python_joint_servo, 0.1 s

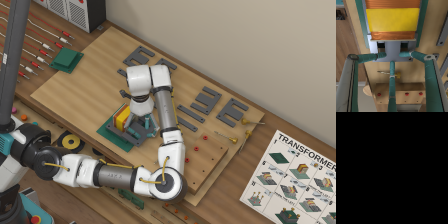R joints 151 72 -101 118 -74 110 -104, 474 -321 857, 1 -13 -99, 87 -49 7, 30, tips 0 -24 197, 24 15 198, -10 7 196. Torso joints 83. Base. Camera -334 -905 2343, 51 31 -80, 59 -80 6
arm.servo_j([2.637, 1.250, -1.770, 2.060, -1.298, 1.928, -1.813])
arm.gripper.move(0.030)
arm.move_thumb(0.000, -0.024, 0.197)
arm.move_index(0.024, 0.015, 0.198)
arm.move_middle(-0.010, 0.007, 0.196)
torso.move(0.083)
base.move(0.000, 0.000, 0.000)

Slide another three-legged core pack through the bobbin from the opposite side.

arm.servo_j([2.636, 1.248, -1.768, 2.060, -1.293, 1.926, -1.810])
arm.gripper.move(0.064)
arm.move_thumb(0.001, 0.027, 0.174)
arm.move_index(-0.036, -0.029, 0.155)
arm.move_middle(0.035, -0.018, 0.167)
